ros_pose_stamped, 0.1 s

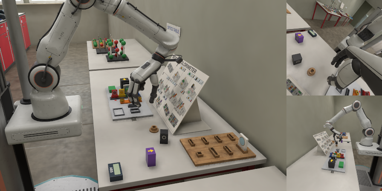R 479 -34 124, 0 1 -100, -97 -23 0, 49, tips 21 31 177, 34 102 178, 9 102 178, -14 57 94, -30 56 84. Base. Camera 245 -1022 592, 21 89 -40, 97 -23 -1
pose: {position: {x: 0.4789, y: -0.0342, z: 0.1241}, orientation: {x: -0.785, y: 0.620, z: 0.003, w: 0.003}}
gripper: {position: 0.0494}
thumb: {thumb_x: 0.0214, thumb_y: 0.0311, thumb_z: 0.1767}
index: {index_x: 0.0336, index_y: 0.1020, index_z: 0.1776}
middle: {middle_x: 0.0090, middle_y: 0.1016, middle_z: 0.1775}
ring: {ring_x: -0.0140, ring_y: 0.0569, ring_z: 0.0939}
little: {little_x: -0.0302, little_y: 0.0556, little_z: 0.0841}
base: {forward: 0.0000, left: 0.0000, turn_left: 0.000}

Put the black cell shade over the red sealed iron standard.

pose: {position: {x: 0.4931, y: -0.0852, z: 0.1214}, orientation: {x: -0.731, y: 0.683, z: -0.003, w: 0.000}}
gripper: {position: 0.0497}
thumb: {thumb_x: 0.0217, thumb_y: 0.0315, thumb_z: 0.1767}
middle: {middle_x: 0.0089, middle_y: 0.1017, middle_z: 0.1775}
ring: {ring_x: -0.0141, ring_y: 0.0570, ring_z: 0.0939}
little: {little_x: -0.0300, little_y: 0.0557, little_z: 0.0837}
base: {forward: 0.0000, left: -0.0001, turn_left: 0.000}
